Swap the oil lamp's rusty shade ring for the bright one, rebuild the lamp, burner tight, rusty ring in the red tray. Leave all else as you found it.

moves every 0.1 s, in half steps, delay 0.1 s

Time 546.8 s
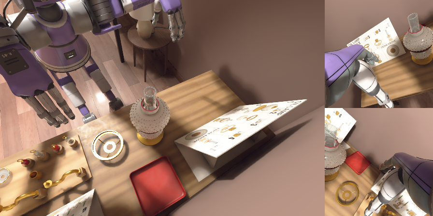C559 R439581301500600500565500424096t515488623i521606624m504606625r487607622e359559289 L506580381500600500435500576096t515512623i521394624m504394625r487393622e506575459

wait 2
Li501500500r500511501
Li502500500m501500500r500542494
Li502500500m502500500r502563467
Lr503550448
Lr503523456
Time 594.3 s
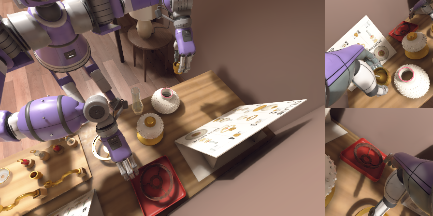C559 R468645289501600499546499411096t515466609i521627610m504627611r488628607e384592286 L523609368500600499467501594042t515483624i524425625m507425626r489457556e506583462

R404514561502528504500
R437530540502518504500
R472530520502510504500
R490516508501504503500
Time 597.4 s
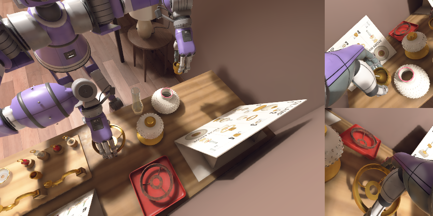C559 R458644301501600499540498408096t516478618i521614620m504614621r487610620e383592286 L523609368500600500467500594042t515483624i524425625m507425626r489457556e506583462

R583416541493460496500
R589422542493456493500
R588432541493456493500
R588442541494456494500
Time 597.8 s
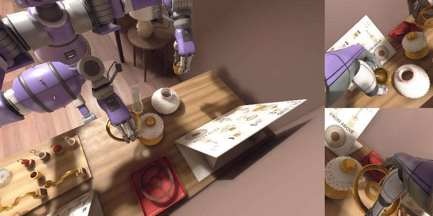C559 R476626309505600495564492424096t515477618i522613620m504613621r487609620e394583289 L523609368500600500467500594042t515483624i524425625m507425626r489457556e506583462

R577470536494462494500
R561498528494470494500
R537520517498482496500
R514530504499494497500t500512504i499491503
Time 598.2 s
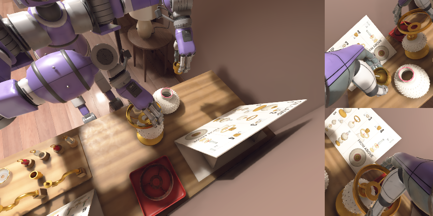C559 R493619317510599492583487446096t515477618i522613620m504613621r487609620e403580294 L523609368500600500467500594042t515483624i524425625m507425626r489457556e506583462

R503524499
R500508500
hold
hold
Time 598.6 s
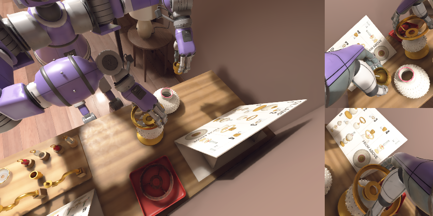C559 R495623318512599492584486448096t516477618i521613620m504613621r487609620e404582294 L523609368500600500467500594042t515483624i524425625m507425626r489457556e506583462

Rt498511503
R501504498500498500500
R502508497
R502510497
R504506498
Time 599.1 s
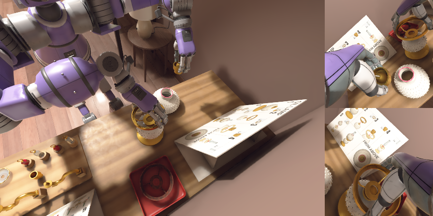C559 R495624318512599492585486449096t516478618i521614620m504614621r487610620e403583294 L523609368500600500467500594042t515483624i524425625m507425626r489457556e506583462

R504504498502500501500t497509503m501493502
R504502498502500504500
R505502496504500508500
R507504497505500511500
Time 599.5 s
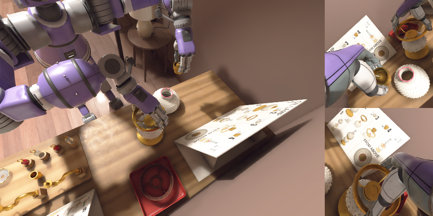C559 R496625317509599494585490449096t515478618i521613620m504613622r487609620e405583295 L523609368500600500467500594042t515483624i524425625m507425626r489457556e506583462

R505508496507500512500
R504510498507500512500
R504510498506500509500
R501508498
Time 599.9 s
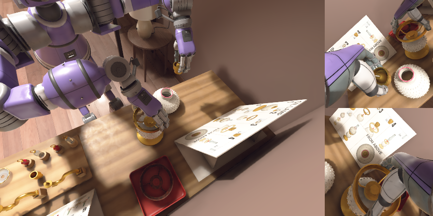C559 R497627317501600499586498449096t515478618i521613620m504613622r487609620e407583296 L523609368500600500467500594042t515483624i524425625m507425626r489457556e506583462

R500506500
hold
hold
R500502500500502500500t499507503i500493503m500495501
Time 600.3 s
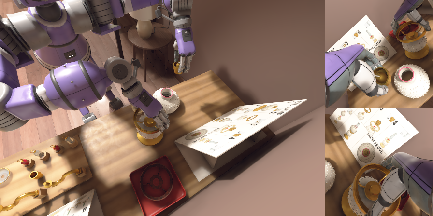C559 R497627317500600500586500448096t515478618i521613620m504613622r487609620e407584296 L523609368500600500467501594042t515483624i524425625m507425626r489457556e506583462

Rt500503501i500497501m500498500r500499500
R500502500500502500500t500500499i500501500m500501500r500501500
R500502500500504500500t500499499i500501499m500501499r500502499 L499500497500496500500
R500502500t500498499i500501499m500502499r500502499 L497500483501480503500
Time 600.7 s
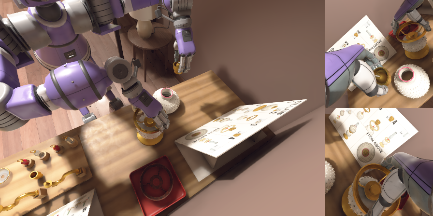C559 R497628317500600500585500447096t515476617i521615619m504614621r487611620e407584296 L523609368500600499467501594042t515483624i524425625m507425626r489457556e506583462

R500498500500502500500t500498498i500502498m500502498r500502498 L492500466501462506500
R498482499500498500500t500496497i500505496m500505496r500506496 L488500446501440510500
R492464497500494500500t499492493i500510492m500510492r501509493 L486500433499422512500
R468456486t500493494i500510492m500510492r500513490 L483500429500414514500e526460395
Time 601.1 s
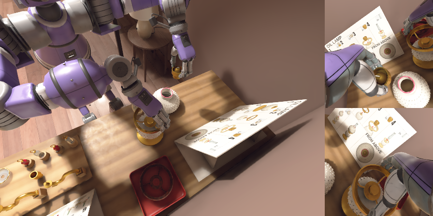C559 R496625317500600500585500447096t515472614i521619616m504618618r487615617e407583296 L521610360494600499436497577042t515483624i524425625m507425626r489457556e509580455

R440458475500502500500r500511492 L480500429500410514500e518454382
R412462466500504500500r500507495 L477500430499408512500e508454376
R395468459500504500500 L476500431499410512500e497462374
R386472455502506501500 L473500432500408514500e486468369
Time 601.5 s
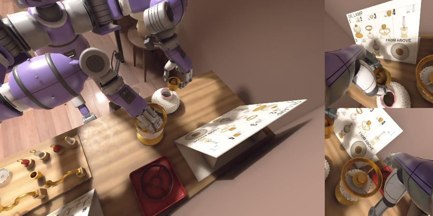C559 R482616311501600499584499447096t515467609i522627609m504627611r488627608e396579291 L517610344486599492403488521042t515483624i524425625m507425626r489457556e513571430

R386476455502506501500 L469502434500408514500e476474374
R392478457501504503500 L463502437500410514500e464468385
R403482462501504503500 L457502442500412514500e453462397
R425484472 L450502448501410513500e445462406
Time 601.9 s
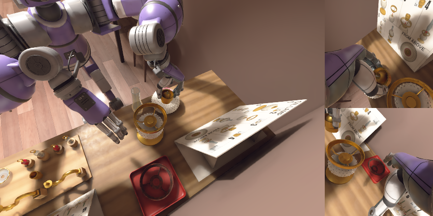C559 R458611301501600500582499443096t515467609i522627609m504627611r488628607e372578285 L509610329484597482414477454042t515483624i524425625m507425626r489457556e508564403

R450490481502502501500 L444508454499412512500e443468416
R476496489 L447532460499424512500e453486433
L458554470499438509500e465498448
R500500500 L476556482499464504500e484510470
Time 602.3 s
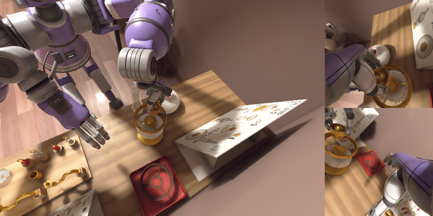C559 R448609298501600500582500442096t515467609i522627609m504627611r488628607e359578284 L498615319489596474458471414042t515483624i524425625m507425626r489457556e497558385

L492542494501488503500e499516487
L500524500499498502500
L500508500
hold
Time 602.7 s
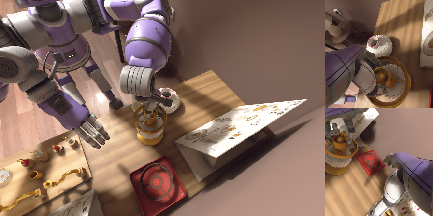C559 R448609298500600500582500442096t515467609i522627609m504627611r488628607e359578284 L496623318491596472469471410042t515483624i524425625m507425626r489457556e495560380

hold
hold
L502504501
L502508501
L501508498
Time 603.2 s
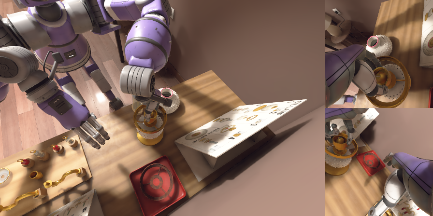C559 R448609298500600500582500442096t515467609i522627609m504627611r488628607e359578284 L496624318490596472468470410042t515483624i524425625m507425626r489457556e496561381

L499504497
L499502494506500499500
L497502493509500497500
L497504493513500494500
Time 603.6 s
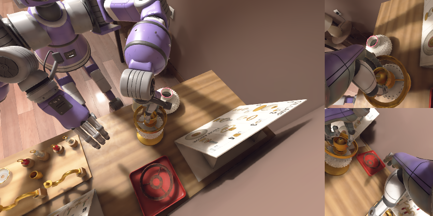C559 R448609298500600500582500442096t515467609i522627609m504627611r488628607e359578284 L496625317491596475468473409042t515483624i524425625m507425626r489457556e495561379

L499506494516500494500
L498504496512500496500
hold
Li498512497m500508498
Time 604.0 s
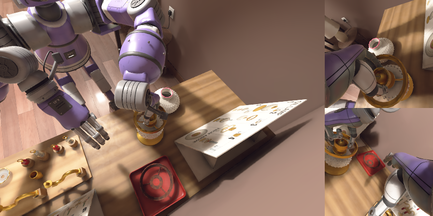C559 R448609297500600500582500442096t515467609i522627609m504627611r488628607e359578284 L495626316494599484467483407042t515483624i524426625m507426625r489457556e490563373

hold
L500500500
L500500500500510500500
L502500501500528500500
L503500499499558502500
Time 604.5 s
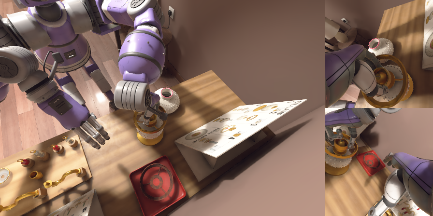C559 R448609298500600500582500442096t515467609i522627609m504627611r488628607e359578284 L495626316494599484465483408042t516483624i523426625m506426625r489457556e490563373

L504500498499588502500e517476533
L504500498498604499500
R500500500 L502500497498604499500
L502500497500610500500e532488553
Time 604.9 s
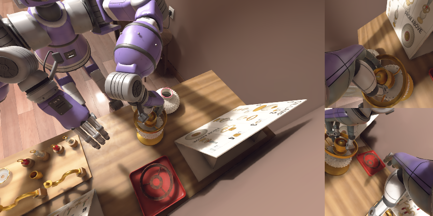C559 R448609298500600500582500442096t515467609i522627609m504627611r488628607e359578284 L496626316486599490419483443042t516484624i523426625m506426625r489457556e494559379

L499500497500608500500
L499500497500608500500e536502558
L499500497501610503500t499479496m500507499
L497500498501608503500e536520558
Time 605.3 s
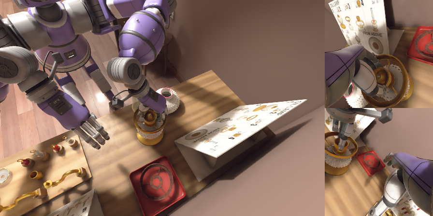C559 R448609298500600500582500442096t515467609i522627609m504627611r488628607e359578284 L496626316484599504404483521042t516483624i523426625m506426625r489457556e501558391

L497500498499608502500
L497502501499608502500e528528545
L497502501501608503500
L497502501502606501500
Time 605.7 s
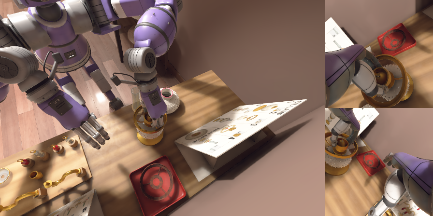C559 R448609298500600500582500442096t515467609i522627609m504627611r488628607e359578284 L495626316494599516459483590042t515482624i523425625m506425626r489457556e509565403

L497502501501606503500
L498502503501610503500e508542491
L498502503502610501500
L498502503502606501500t500481497m500509498
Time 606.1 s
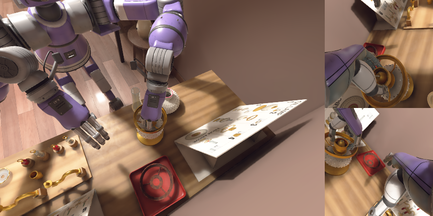C559 R448609298500600500582500442096t515467609i522627609m504627611r488628607e359578284 L495626316506599516528483595042t515482624i523425625m506425626r489457556e511572403

L498502503503608502500
L499502504504610501500e475520436
L499502504503608499500
L499502504503608499500
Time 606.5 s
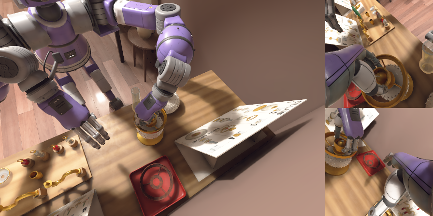C559 R448609298500600500582500442096t515467609i522627609m504627611r488628607e359578284 L495626316516598507588483544042t515482625i523425625m506425626r489457556e508579393

L501502506503610499500e457500431
L502502504501608498500
L502502504501606498500
L501500503501574498500
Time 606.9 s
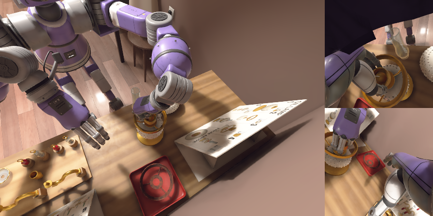C559 R448609298500600500582500442096t515467609i522627609m504627611r488628607e359578284 L495626316516598493592483466042t514482625i523425625m506425626r489457556e500580378

L500500500501532498500
hold
hold
L500500500500498500500t502482496i500511498m500508498
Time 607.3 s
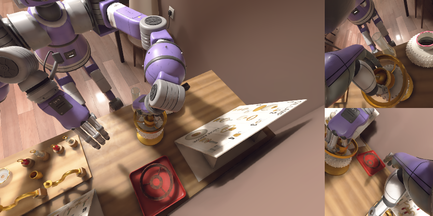C559 R448609298500600500582500442096t515467609i522627609m504627611r488628607e359578284 L495626316513598488575483436042t514483625i523426625m506425626r489457556e496580374

L500502500500494500500t501492499i500505499m500504499
L500502500500478500500t500501500i499500500m500499500e507496507
L500500500500458500500i499499500
L501498498498426499500t500501500i499498500m500498500
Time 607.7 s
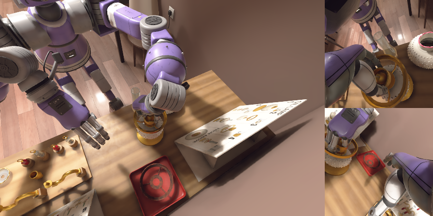C559 R448609298500600500582500442096t515467609i522627609m504627611r488628607e359578284 L495626316514599490582483446045t513485625i523425625m506424626r489457556e498580376

L501498496500398500500t501501500i500498500m500498500e540502553
L501496496500386500500t501503500i500496500m500496500
L501494496500384500500t501504500i500494500m500495499r500502504e541486573
L501494496497382501500t501502500i500494500r500501505
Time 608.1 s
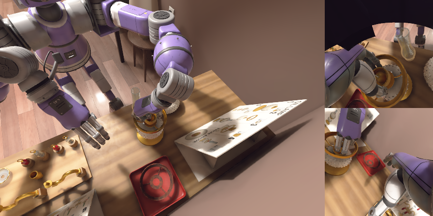C559 R448609298500600500582500442096t515467609i522627609m504627611r488628607e359578284 L495626316518598504597481517051t514487625i523421625m506420626r489457556e506579389

L502498497497380501500i500498501m500499500r501501505
L502498497497384501500i500501500r501501506e520472564
L501498498497388501500
L501498498497390501500r500501504
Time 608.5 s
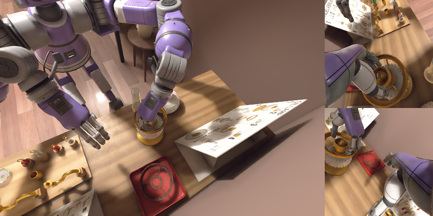C559 R448609298500600500582500442096t515467609i522627609m504627611r488628607e359578284 L496625316511598515557481580055t515488625i523417626m506418626r490459562e510575399

L503500499499394502500e493454517
L503500499499394502500
L503498499498394499500
L502500501498392499500e474456471
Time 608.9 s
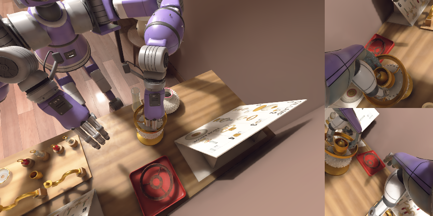C559 R448609298500600500582500442096t515467609i522627609m504627611r488628607e359578284 L496625316496598518480482596055t515488625i523419625m506418626r490460566e509566404

L502500501500384500500
L503498502500384500500
L503498502500380500500e460478437
L501500503501384498500
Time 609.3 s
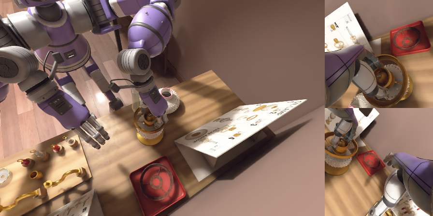C559 R448609298500600500582500442096t515467609i522627609m504627611r488628607e359578284 L496625316484598508414482548055t515488625i523419625m506418626r490460566e503558396

L498500503501384498500e458496434
L498500503502382501500
L497500505502382501500e465514444
L495504504502380501500
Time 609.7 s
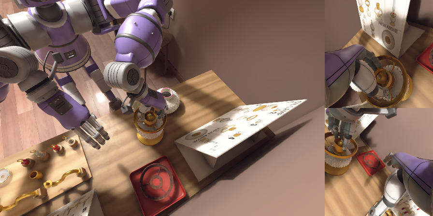C559 R448609298500600500582500442096t515467609i522627609m504627611r488628607e359578284 L496625316484598493408482465055t515488625i523419625m506418626r490460566e495557383

L494506501502382501500e472526452
L494508501502410501500
L497504501501456498500
hold
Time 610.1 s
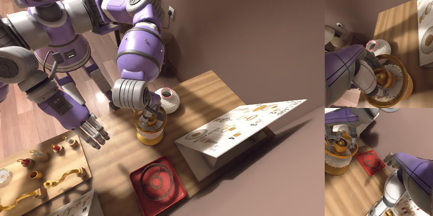C559 R448609298500600500582500442096t515467609i522627609m504627611r488628607e359578284 L495626316493598484464482408055t515488625i523419625m506418626r490460566e490562373

hold
hold
Lt500495500i501505501m500506500
L500500500499504502500t500490500i501510501
L500500500499506502500i500505500m500506500
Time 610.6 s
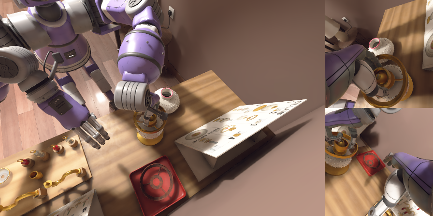C559 R448609298500600500582500442096t515467609i522627609m504627611r488628607e359578284 L495626316495599484468483407052t515487625i523420625m506420626r490460566e489562373

L500500500500510500500t500501499i500502499m500506499
L501500498500532500500t500493499i499505499m500504499r500500499
L503500499500558500500t501485498i499509499m500506498r500500497
L503500499500584500500t501478496i499511498m500508497e515478529
